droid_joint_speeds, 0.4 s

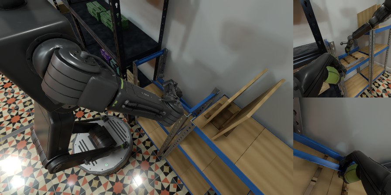R joints 46 30 -82 64 26 -43 75, 541 -213 55, -8 7 -99, 97 -22 -9, 4, tips 15 36 124, 24 56 125, 6 54 124, -10 43 56, -22 42 50. L joints -44 39 -26 135 9 -16 28, 195 62 224, 12 -57 -81, -89 30 -34, 0, tips 14 -42 123, 22 -51 126, 4 -49 125, -12 -51 122, -28 -53 110. Torso joints 464. Base. Camera 20 -465 828, 41 39 -83, 75 -66 5

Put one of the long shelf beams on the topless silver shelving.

[0.17, 0.66, -0.17, 0.83, 0.61, 0.05, -0.78, 1.00, 0.000, 0.000, 0.000, -0.002, -0.003, 0.000, 0.000, -0.002, -0.001, 0.000, 0.000, 0.000, 0.000, 0.000, 0.000, 0.00, 0.00, 0.00, -0.01, 0.00, 0.01, 0.00, 1.00, 0.000, 0.000, 0.000, 0.000, 0.000, 0.000, 0.000, 0.000, 0.000, 0.000, 0.000, 0.000, 0.000, 0.000, 0.000, 0.002, 0.000, 0.000, 0.000]
